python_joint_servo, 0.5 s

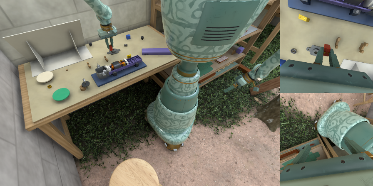R joints -32 41 -36 61 -53 26 -117, -23 -343 644, 11 44 -89, -53 78 32, 110. L joints 43 91 -97 109 76 -44 70, 209 494 871, 1 0 -100, -48 88 0, 19. Torso joints 453. Base. Camera -665 310 1408, 64 -1 -77, -3 -100 -1
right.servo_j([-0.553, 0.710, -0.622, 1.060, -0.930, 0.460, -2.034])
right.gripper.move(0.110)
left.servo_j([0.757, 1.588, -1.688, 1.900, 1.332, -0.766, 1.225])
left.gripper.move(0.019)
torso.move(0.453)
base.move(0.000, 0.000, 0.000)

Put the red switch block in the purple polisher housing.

left.servo_j([0.680, 1.633, -1.717, 2.132, 1.032, -0.794, 0.999])
left.gripper.move(0.013)
